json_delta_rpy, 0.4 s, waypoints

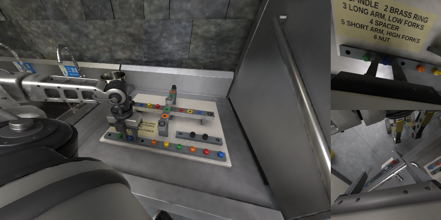R 210 -280 297, 0 0 -100, 0 100 0, 110. L 238 356 43, 0 0 -100, 47 -88 0, 35. Base. Head 40 38. Camera 106 56 415, 60 51 -62, 64 -77 0

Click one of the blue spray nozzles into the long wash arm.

{"right": {"position": {"x": 0.0, "y": -0.1, "z": 0.7}, "rotation": {"roll": 0.0, "pitch": 0.0, "yaw": 0.2}}, "left": {"position": {"x": -0.1, "y": 0.0, "z": 0.4}, "rotation": {"roll": -0.2, "pitch": 0.3, "yaw": 0.0}, "grip": 0.00}, "head": {"pan": -0.1, "tilt": -0.1}}
